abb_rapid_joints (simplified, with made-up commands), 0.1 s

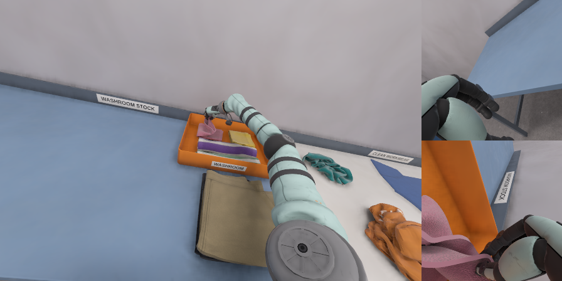R joints 67 80 -38 48 118 -55 -56, 678 -613 903, 38 -40 -84, 81 58 9, 1, tips 14 33 105, 18 48 106, 3 45 105. L joints 92 121 -62 122 107 -59 49, 500 401 1013, 18 0 -98, -98 1 -18, 36, tips 13 -15 105, 17 -63 105, 3 -63 105. Torso joints 126. Base. Head -46 23. Camera 215 -67 1246, 50 -66 -56, -68 -70 21
T_ROB_R: MoveAbsJ [67.4,80.3,-37.8,48.1,118.3,-55.1,-55.6], v10, fine, tool0;
T_ROB_R: g_MoveTo 0.6;
T_ROB_R: Set_thumb [13.6,33.4,104.6];
T_ROB_R: Set_index [18.0,48.0,105.7];
T_ROB_R: Set_middle [3.3,45.1,105.1];
T_ROB_L: MoveAbsJ [91.5,121.4,-62.2,121.7,107.3,-59.3,49.2], v10, fine, tool0;
T_ROB_L: g_MoveTo 35.5;
T_ROB_L: Set_thumb [12.6,-15.3,104.6];
T_ROB_L: Set_index [17.4,-63.4,105.3];
T_ROB_L: Set_middle [3.4,-63.4,105.4];
Set_torso [125.7];
Set_base [0.0,0.0,0.0];
Set_head [-45.7,23.0];

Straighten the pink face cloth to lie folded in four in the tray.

T_ROB_R: MoveAbsJ [69.8,79.8,-39.5,47.9,115.5,-56.3,-53.8], v100, fine, tool0;
T_ROB_R: g_MoveTo 0.0;
T_ROB_R: Set_thumb [13.3,34.7,104.2];
T_ROB_R: Set_index [17.9,47.0,105.5];
T_ROB_R: Set_middle [3.4,44.4,104.7];
T_ROB_L: g_MoveTo 36.0;
T_ROB_L: Set_thumb [12.7,-15.0,105.1];
T_ROB_L: Set_index [17.3,-63.7,105.4];
T_ROB_L: Set_middle [3.4,-63.3,105.5];
Set_base [0.2,0.1,0.0];
